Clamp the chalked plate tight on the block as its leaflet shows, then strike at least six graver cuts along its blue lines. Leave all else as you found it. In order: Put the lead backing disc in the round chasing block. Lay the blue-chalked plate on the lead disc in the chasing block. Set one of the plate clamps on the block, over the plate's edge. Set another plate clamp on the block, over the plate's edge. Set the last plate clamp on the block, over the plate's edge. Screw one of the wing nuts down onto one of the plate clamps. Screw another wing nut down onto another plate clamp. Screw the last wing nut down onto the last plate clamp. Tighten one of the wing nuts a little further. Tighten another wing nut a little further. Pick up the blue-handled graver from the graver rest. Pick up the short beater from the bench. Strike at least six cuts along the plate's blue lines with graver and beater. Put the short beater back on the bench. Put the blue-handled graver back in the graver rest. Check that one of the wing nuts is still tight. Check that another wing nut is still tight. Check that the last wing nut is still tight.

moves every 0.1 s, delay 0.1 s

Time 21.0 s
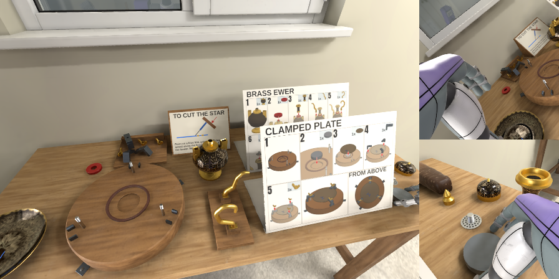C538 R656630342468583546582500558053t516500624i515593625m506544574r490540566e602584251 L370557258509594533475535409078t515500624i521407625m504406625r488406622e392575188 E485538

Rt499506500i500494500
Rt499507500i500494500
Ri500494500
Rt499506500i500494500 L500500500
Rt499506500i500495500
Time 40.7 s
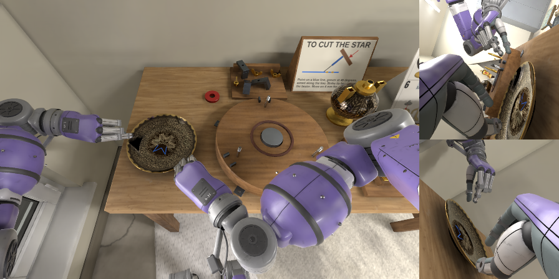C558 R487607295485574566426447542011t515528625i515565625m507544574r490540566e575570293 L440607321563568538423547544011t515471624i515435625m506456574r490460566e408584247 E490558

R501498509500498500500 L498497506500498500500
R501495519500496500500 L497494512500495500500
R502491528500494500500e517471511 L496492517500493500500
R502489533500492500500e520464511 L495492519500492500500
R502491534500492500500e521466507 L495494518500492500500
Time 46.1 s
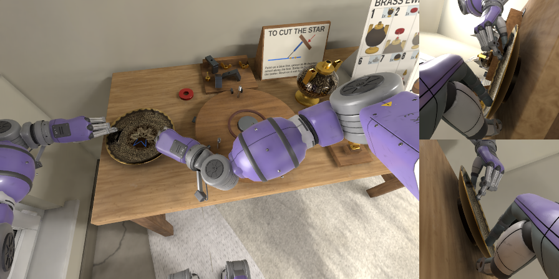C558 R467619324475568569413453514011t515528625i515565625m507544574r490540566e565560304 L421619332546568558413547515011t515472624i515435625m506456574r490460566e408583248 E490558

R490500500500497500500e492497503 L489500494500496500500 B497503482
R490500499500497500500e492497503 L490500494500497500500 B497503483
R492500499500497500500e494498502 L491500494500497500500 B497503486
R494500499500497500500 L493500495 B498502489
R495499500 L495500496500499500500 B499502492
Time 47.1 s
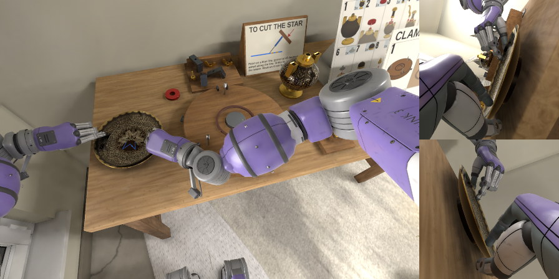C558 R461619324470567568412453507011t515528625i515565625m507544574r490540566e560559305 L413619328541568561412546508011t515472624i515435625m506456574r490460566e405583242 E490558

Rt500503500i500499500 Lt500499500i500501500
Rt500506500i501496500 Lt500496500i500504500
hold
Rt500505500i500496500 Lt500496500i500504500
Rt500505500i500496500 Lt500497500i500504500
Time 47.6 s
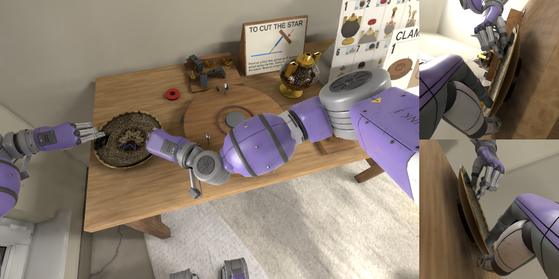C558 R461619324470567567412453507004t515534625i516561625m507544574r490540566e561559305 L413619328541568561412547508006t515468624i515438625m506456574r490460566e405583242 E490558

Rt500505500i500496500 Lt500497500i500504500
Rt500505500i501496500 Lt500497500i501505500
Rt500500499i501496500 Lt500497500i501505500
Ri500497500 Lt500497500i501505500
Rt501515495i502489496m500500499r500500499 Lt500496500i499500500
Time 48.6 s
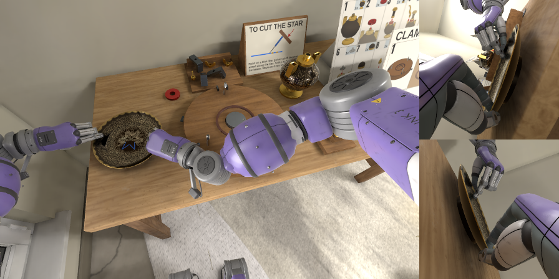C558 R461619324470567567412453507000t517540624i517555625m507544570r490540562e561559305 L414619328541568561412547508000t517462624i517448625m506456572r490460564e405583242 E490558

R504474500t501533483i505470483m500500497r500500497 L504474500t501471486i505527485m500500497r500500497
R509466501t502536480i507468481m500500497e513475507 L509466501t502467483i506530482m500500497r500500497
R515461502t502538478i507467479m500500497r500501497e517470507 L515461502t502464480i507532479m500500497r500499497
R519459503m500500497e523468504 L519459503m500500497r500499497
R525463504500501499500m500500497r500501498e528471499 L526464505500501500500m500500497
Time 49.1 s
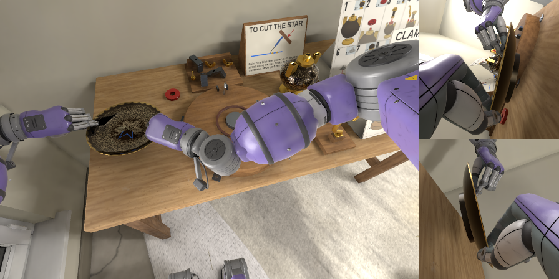C558 R466602324470567567412453507000t518541624i517553624m507544566r490541558e567549308 L418602329541568561412547508000t518462624i517449624m506456567r490459559e404583238 E490558

R531468505500503500500e532474494 L532469509500503500500m500500497r500499498
R537480505500505500500t501537478m500501498r500501499e535482489 L538480513500505500500
R541489506500506499500e536488485 L543488516501506500500m500499498r500499499
R541498505500507499500e533493483 L544497517501507500500
R540499505500508500500 L543499518500508501500
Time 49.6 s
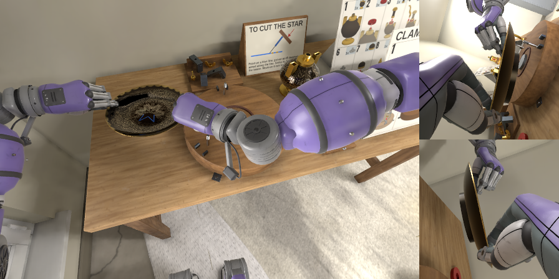C558 R485590327475567569413453514000t518541624i517553624m507545562r490542556e585538303 L438590335546568558413547515000t518462624i517449624m506455563r490458556e406584244 E490558

R540500505500509500500 L544499519500508501500
R540502504500509499500 L544500518500508500500
R539501504500509499500e525496478 L544500517501509500500
R540501503500509499500e525494476 L545501517501509501500
R540502502500508499500t500537478r500501499 L544502515500507501500
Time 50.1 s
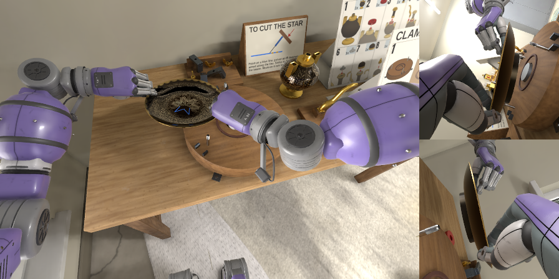C558 R507590329486567573416453528000t518541624i517553624m507545562r490543556e601536291 L462590345555567549417547529000t518462624i517449624m506455563r490458556e417582259 E490558

R541505500500507499500 L545504511500506501500
R543508498500506499500 L546507505500505501500t500464480r500499500
R544510495500505500500 L547509501501504501500e516500508
R541511493 L543510497501502500500e511502503
R538513494500501499500 L538512495500501500500
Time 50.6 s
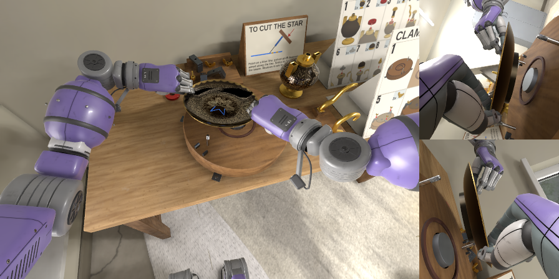C558 R530593328494567574420452537000t518541624i517553624m507545562r490543555e615534273 L487594349560567544420547537000t518462624i517449624m506455563r490457556e429581269 E490558

R525515496 L525515495
R511517498t499537479 L511516498
R502513500 L502512500
hold
hold
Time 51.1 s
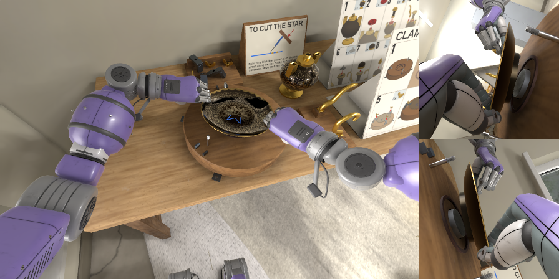C558 R539600327494567574420453537000t518541624i517553624m507545562r490543555e619534264 L496600347560567543420547537000t518462624i517449624m506455563r490457556e434583268 E490558

L500500499
hold
Lt499464480
R500502500501500499500 L500501500502500500500
R500507500505500497500 L500505499506500499500
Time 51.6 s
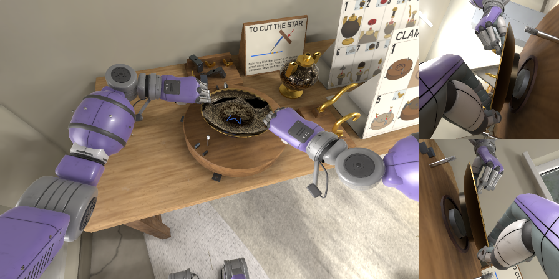C558 R539600327495567574420453537000t518541624i517553624m507545562r490543555e619534264 L496601347560567543420547538000t518462624i517449624m506455563r490457556e434583268 E490558

R501511499507500497500t498537478i507467478e496511506 L501509499507500498500
R500510499505500498500e497511503 L501510500505500499500
R500509499e497507504 L501509500503500500500
R500508500 L500507500
R500506500 L500506500
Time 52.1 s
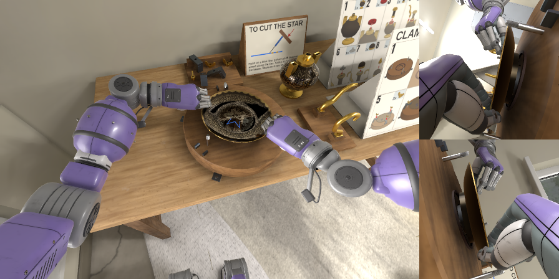C558 R539605327496561579419452533000t518541624i517553624m507545562r490543555e617538267 L496605347562562548422546542000t518462624i517449624m506455563r490457556e435585266 E490558

R500503500
L500501500
Lt498464479
hold
Rt497524489i504478489 Lt498477490i504520490
Rt499504499i500496499 Lt500496499i501504499
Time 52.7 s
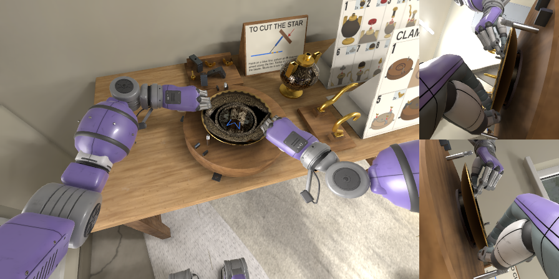C558 R539606327496561579419452533000t518541624i517553624m507545562r490543555e617539268 L496606347562561548422546542000t517462623i517449624m506455563r490457556e436586266 E490558

Rt500499500i500501500 Lt500501500i500499500
Rt500499500i500501500 Lt500501500i500499500
Rt500499499i500501499 Lt500501499i500498499
Rt500498499i500502499 Lt500501499
Rt499492500i499507500m500499503r500499503 Lt499505500i499492500m500501503r500501503
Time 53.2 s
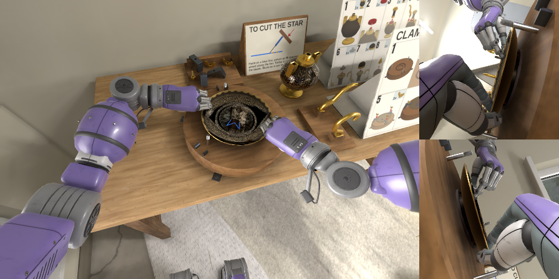C558 R539606327496561579418453533000t518538625i516556625m507545562r490543555e617539268 L496606347562562549422546542000t518465624i517447624m506455563r490457556e436586266 E490558

Rt498492500i499509501m500499504r500497506 Lt497506500i498490501m500500504r500501505
Rt498495500i499506501m500499508r500498507 Lt498503500m500501508r500501505
Rt498498500i500501501m500500505r500498506 Lt498501501i499497501r500501505
R502498500r500499505 L498499501m500499504r500501504
R506493497m499500502 L494494503m500500502r500502504
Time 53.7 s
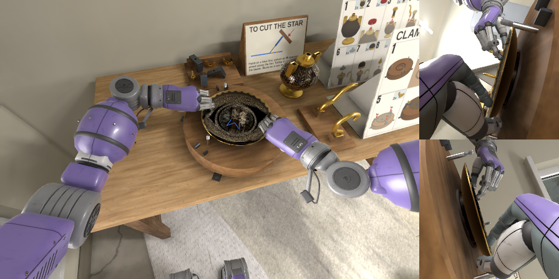C558 R539606327497561579418453533009t516531624i515565625m507543569r490541563e617539268 L496606347562562549421546542009t516470624i515436625m507456570r490458562e436586266 E490558

R509488496499501501500 L490488503500498500500m500500502
R506487498497503504500m500500502 L487483500499495501500m500501503
R502487500494504508500m500500502 L482482495498493501500
R500490501491506510500m500500502 L474485492497490501500
R500493501490507512500m500500502 L467490489497487502500
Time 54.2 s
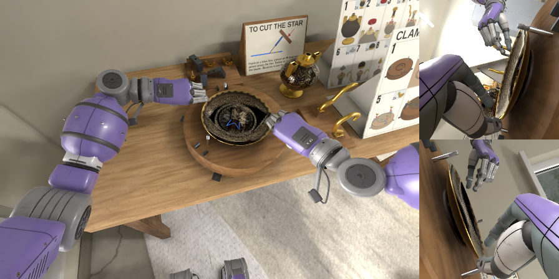C558 R542601326496565576422450538009t515530624i516564626m506543572r490540566e620535262 L490599347558563551418545536009t515470625i515437625m507457574r490460566e431586263 E490558

R501494502490508513500 L463495487496486503500
R501495503489508513500 L461499486496486503500
R500495503489507513500 L460501486497485502500
R500495503490507513500 L459502486497485502500
R500495504490508513500 L459502486496485503500
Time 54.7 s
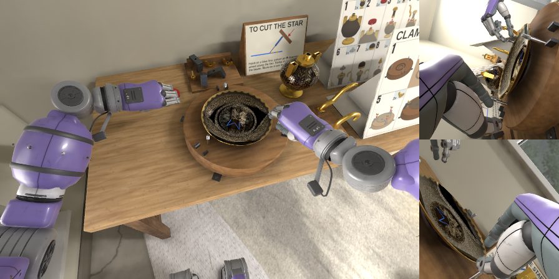C558 R542598326488577563442444559008t515530624i516563626m506543574r490540566e621533260 L470597341540569560410543510009t515470625i515437625m507457574r490460566e418589247 E490558

R500495504489508513500 L460501486496485503500
R500496504489508513500 L459501487496485503500
R500495504490508513500 L459502487496485503500
R500496504490507512500 L459502487497485502500
R501496504489507512500 L459501486497485503500
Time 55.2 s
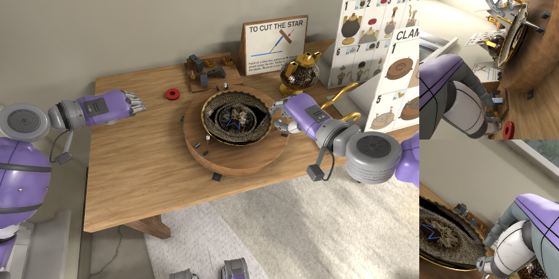C558 R542596328477584549466446577008t515530624i516563626m506543574r490540566e621532259 L447598333518575563409538482009t515470625i515437625m507457574r490460566e407588231 E490558

R501496504489508513500 L459500486496485503500
R500496504490508513500 L459500487496485503500
R500496504490507513500 L459501488496485503500
R501496504490507512500 L461501488497485503500
R501496504489508513500 L461500488496485503500
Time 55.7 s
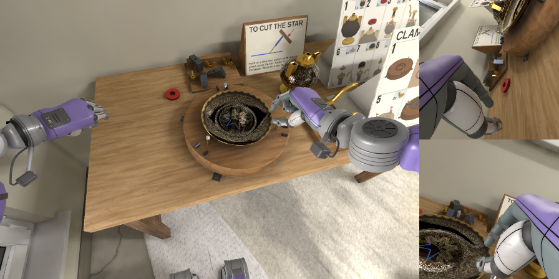C558 R541594330462585536489457590008t515530624i516563626m506543574r490540566e622531258 L423598326497580560417531454009t515470625i515437625m507457574r490460566e401584217 E490558

R501496503490507512500 L463500489496486503500
R501496503491507511500 L465500489497487503500
R501497502491506510500 L469500490497489502500
R501498501493505508500 L475499492498491502500e501498493
R500498501496503506500 L483499495499493502500
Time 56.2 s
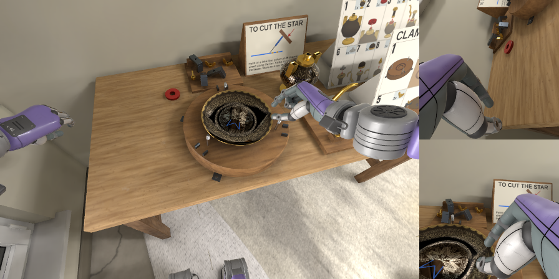C558 R541592331448581526509475596008t515530624i516563626m506543574r490540566e622530257 L403599319479583552430524433009t515470625i515437625m507457574r490460566e397580209 E490558

L492500498499496501500
hold
L500500500
hold
R500498500 L500498500e496495499
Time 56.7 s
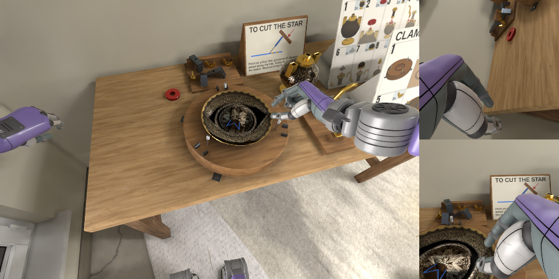C558 R541592331444579525513479597008t515530624i516563626m506543574r490540566e622530257 L398599318475583549434522428009t515470625i515437625m507457574r490460566e398581208 E490558

R500490501e500493499 L500490501e489481497
R500480501e500485497 L500480502501500500500e484465495
R500474500501500500500e500480496 L500473501e483456495
R500473500e500480495 L500472500501500500500e484454495
R500475501e500482495 L500475500e487457497
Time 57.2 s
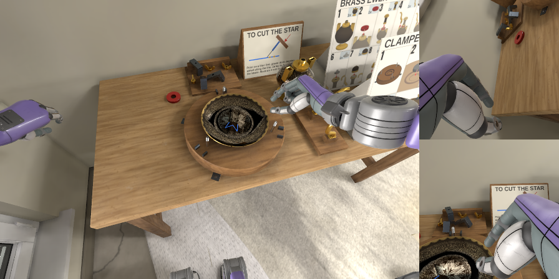C558 R540590335444579526513477597008t515530624i516563626m506543574r490540566e622531259 L398596322474582550434523429009t515470625i515437625m507457574r490460566e391575210 E490558

R500478500e499484495 L500478500e489459498
R500488499499500500500e499490495 L500488499499500500500e493465498
R500498499498501500500e498498496 L500498498498500500500e495472499
R500504498e499503497 L500505498e496485500
R500504499 Le498496500
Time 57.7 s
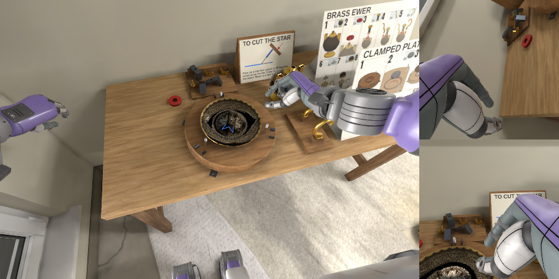C558 R539594342444579525514479597008t515530624i516563626m506543574r490540566e620537264 L396601329474583549434522428009t515470625i515437625m507457574r490460566e385567216 E490558

hold
hold
hold
B500500497
B501500489
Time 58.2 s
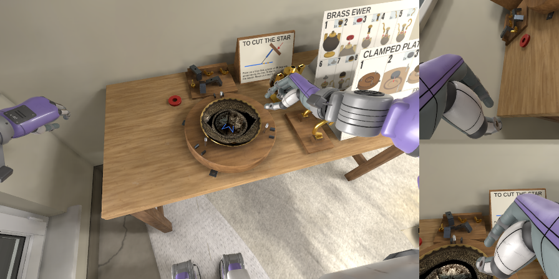C558 R539595342444579525514479597008t515530624i516563626m506543574r490540566e619537264 L396602329474583549434522428009t515470625i515437625m507457574r490460566e384566216 E490558

B501500480
B502499470
B503499461
B504499451
B504500444
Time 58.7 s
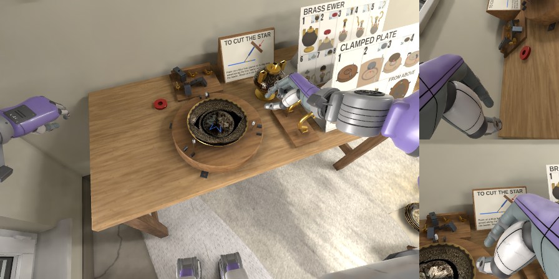C558 R539594342444579525514479597008t515530624i516563626m506543574r490540566e619537266 L396602329474583549434522428009t515470625i515437625m507457574r490460566e385566213 E490558

B504500438
B504499432
B505498427
B505499424
B505499421
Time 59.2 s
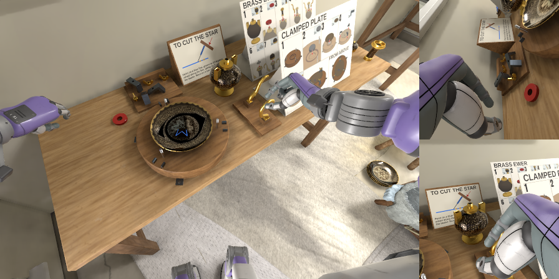C558 R539594342444579525514479597008t515530624i516563626m506543574r490540566e618537267 L396602329474583549434522428009t515470625i515437625m507457574r490460566e385566212 E490558

B506499419
B506499420
B506499419
B505498421
B505499425
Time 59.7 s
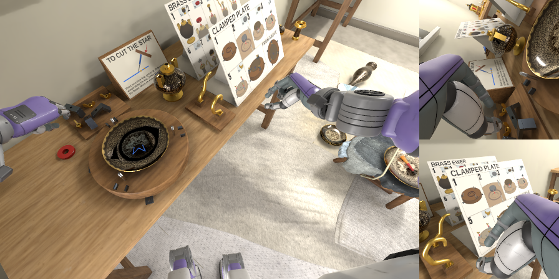C558 R539594342444579525514479597008t515530624i516563626m506543574r490540566e618537267 L396602329474583549434522428009t515470625i515437625m507457574r490460566e385566212 E490558

B505499430
B504499435
B504499441
B503499449
B503499458
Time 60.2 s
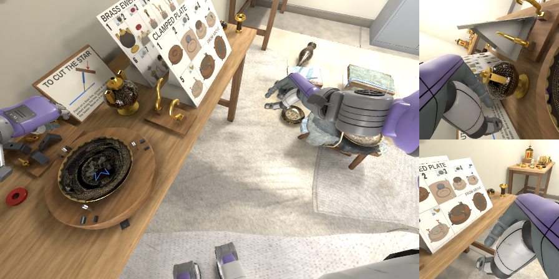C558 R539594342444579525514479597008t515530624i516563626m506543574r490540566e619537266 L396602329474583549434522428009t515470625i515437625m507457574r490460566e385566213 E490558

B502500467
B502500475
B501500485
hold
hold
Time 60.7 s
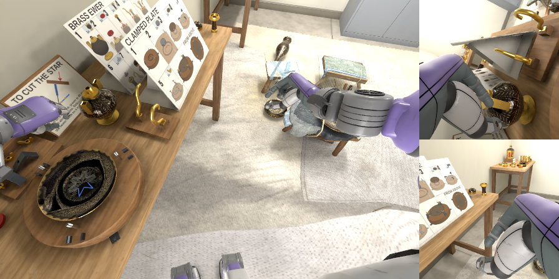C558 R539594342444579525514479597008t515530624i516563626m506543574r490540566e619537264 L396602329474583549434522428009t515470625i515437625m507457574r490460566e385566215 E490558

B500500500
E509499
E531496
E562492
E595488
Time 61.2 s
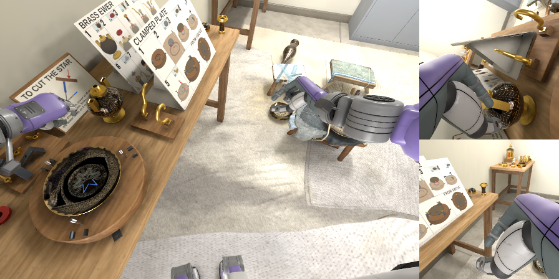C557 R546595339446579529520479596008t515530624i516563626m506543574r490540566e621538255 L403602335478583551429522433009t515470625i515437625m507457574r490460566e384566223 E494558

E623485
E641483
E647483
E639483
E620486
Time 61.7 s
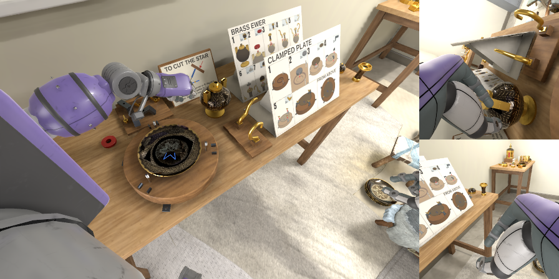C553 R603596283476579556576479561008t515530624i516563626m506543574r490540566e608539171 L490603371515583554403522493009t515470625i515437625m507457574r490460566e404567297 E533553

E591489
E556493
hold
hold
hold
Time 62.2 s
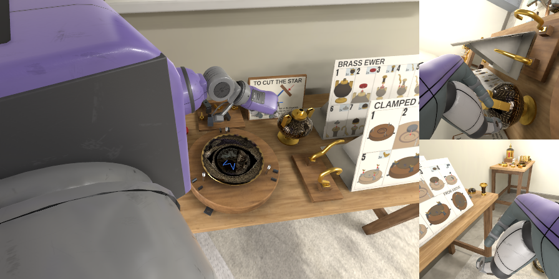C550 R615597238500579561594479527008t515530624i516563626m506543574r490540566e577540133 L544604363535583544408522531009t515470625i515437625m507457574r490460566e436568327 E556550

hold
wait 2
L493503508500496501500t500501500i500498500
L485506517500492502500t500507500i500493500
L477508525501489503500t500508500i500492500
L472508531501486504500
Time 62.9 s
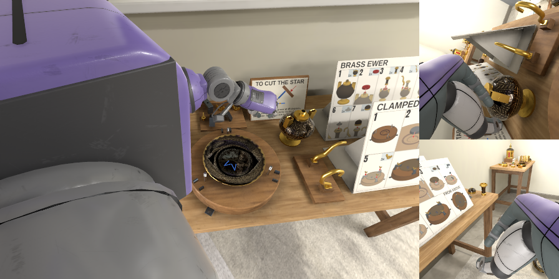C550 R615597237500579561594479526008t515530624i516563626m506543574r490540566e576540132 L542605366531584545406521526012t515472625i515434625m507457574r490460566e435568327 E556550

L468508536501484505500
L466508539501483506500
L465507539502483506500
L466506539502483505500e499505496
L466506539501483505500e502506497
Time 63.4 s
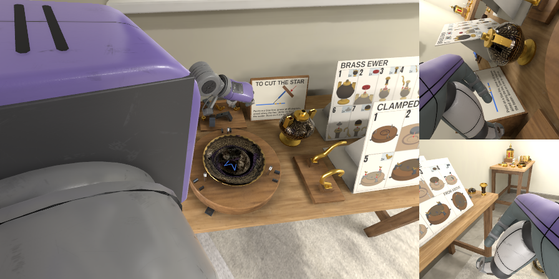C550 R615597237500579561594479526008t515530624i516563626m506543574r490540566e576540132 L524610386509584553401512498021t515478625i515428625m507457574r490460566e431567325 E556550

L466505540501483505500
L466505540502483506500
L467508538502483505500
L472514532501484505500
L478521526501486504500
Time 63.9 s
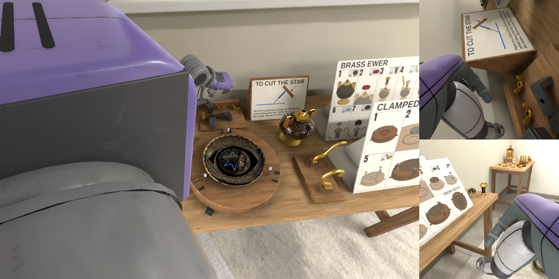C550 R615597237500579561594479526008t515530624i516563626m506543574r490540566e576540132 L504613407485583554405503468021t515478625i515428625m507457574r490460566e434569325 E556550

L489525514501491503500
L497524504
L501515500
L501505500
hold
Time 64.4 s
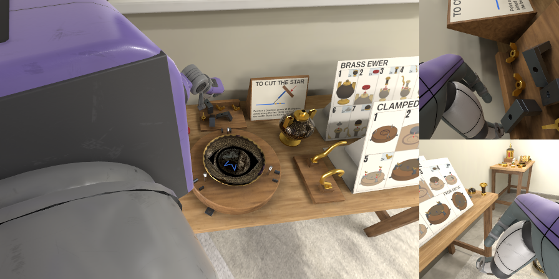C550 R615597237500579561594479526008t515530624i516563626m506543574r490540566e576540132 L498624414474582551411500455021t515478625i515428625m507457574r490460566e440574325 E556550

hold
L500508500500499500500
L500516500
L501520501501499500500
L501519501
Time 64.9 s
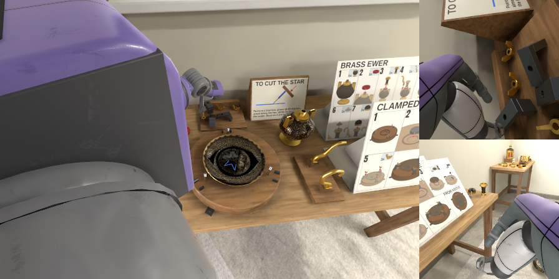C550 R615597237500579561594479526008t515530624i516563626m506543574r490540566e576540132 L498628414473582551411500454021t515478625i515428625m507457574r490460566e441576324 E556550

L500518500
L500513500
L500507500
hold
hold
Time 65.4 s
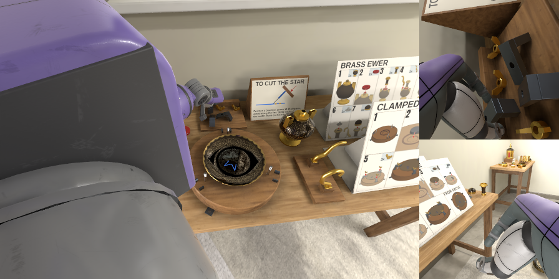C550 R615597237500579561594479526008t515530624i516563626m506543574r490540566e576540132 L498635414473581552412500453021t515478625i515428625m507457574r490460566e444579323 E556550

Lt500495500i500503500
Lt500493500i500505500
Lt500493500i500505500
Lt500494500i500505500
Lt500497500i500505500
Lt500500499i500506500
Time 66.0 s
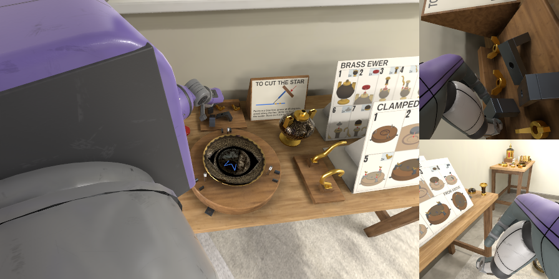C550 R615597237500579561594479526008t515530624i516563626m506543574r490540566e576540132 L498635414473581552412500453011t515471625i515434626m507457574r490460566e444579323 E556550

Lt501485495i502514495m500500499r500499499
Lt503469488i505527488m500500497r500500497
L500498500t505458480i507535481
L500491500m500500497r500500497
L500481499i507535481m500500497r500500497
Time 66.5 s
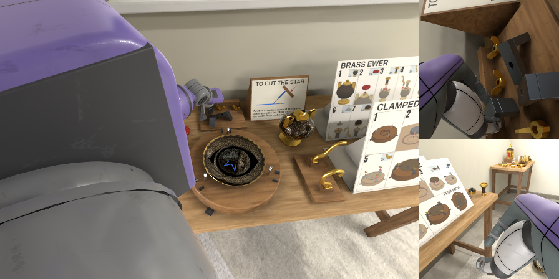C550 R615597237500579561594479526008t515530624i516563626m506543574r490540566e576540132 L498635414473581551412500453008t515469624i515437625m507456572r490460563e444579323 E556550

L499473495500504500500m500500497r500500497
L498470487500509500500t505461480i507536481m500500497r500500497
L497474474500514500500
L497481462499517500500m500500497r500499497e461476492
L497487456499518500500
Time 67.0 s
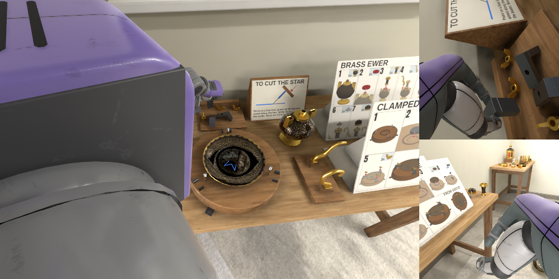C550 R615597237500579561594479526008t515530624i516563626m506543574r490540566e576540132 L498623408479581555406500465007t515469624i515437625m507456568r490460559e433571323 E556550

L496490455500519500500m500500497r500499498
L495492455500519500500
L495493455499519500500
L495492455500519500500t505462481m500499498r500498499
L495493455500518500500e478478485
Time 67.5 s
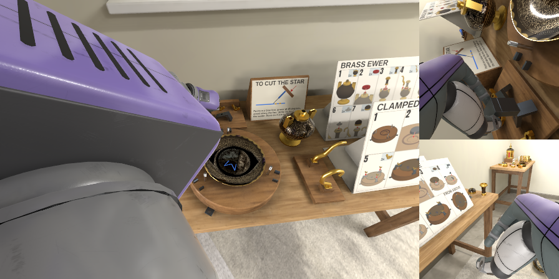C550 R615597237500579561594479526008t515530624i516563626m506543574r490540566e576540132 L496617384499581558400500499007t515468624i515437625m507456564r490459556e415558316 E556550

L495493455499518500500e481482484
L495493456499519500500e482491479
L494493456500519500500e485506471
L494493455500519500500e485508469
L495492456500519500500e488510469
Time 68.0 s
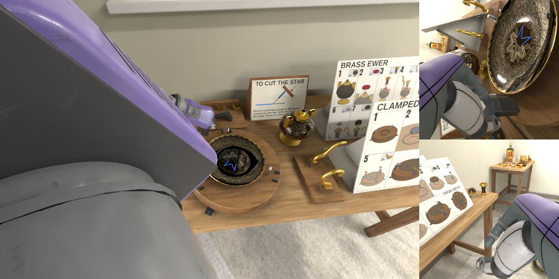C550 R615597237500579561594479526008t515530624i516563626m506543574r490540566e576540132 L494613360519582555406500533008t515469624i515437625m507455562r490457555e404552305 E556550

L495494455500519500500e491509470
L495493455500519500500e494512468
L494494457499518500500e494507473
L494496456499518500500e496507474
L495499456499518500500e497509474
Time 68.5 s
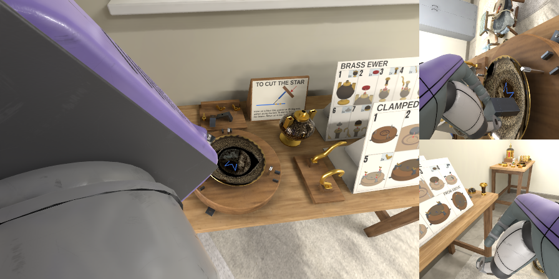C550 R615598238500579561594479526008t515530624i516563626m506543574r490540566e576540132 L493610336536582545422500563008t515469624i515437625m507455562r490457555e400557289 E556550

L496508465500515500500e500507483
L497518474500512500500
L498523487
L499520496499502500500
L500512499
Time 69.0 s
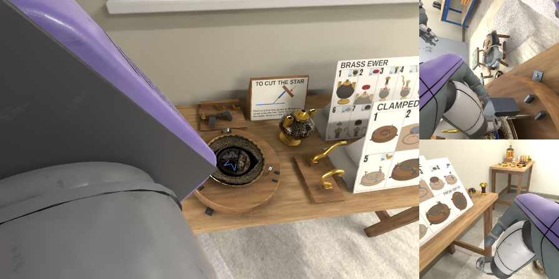C550 R614597237500579561594479526008t515530624i516563626m506543574r490540566e576540132 L491615319546582535440500580008t515469624i515437625m507455562r490457555e399560281 E556550

hold
L500500500
hold
hold
L499501501501500498500
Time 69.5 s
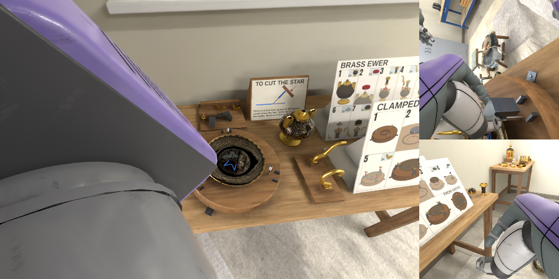C550 R615597237500579561594479526008t515530624i516563626m506543574r490540566e576540132 L491619318546582534440500580008t515469624i515437625m507455562r490457555e400561281 E556550

L499503502503501497500
L499504501
L499505500
L500506500
L500507500
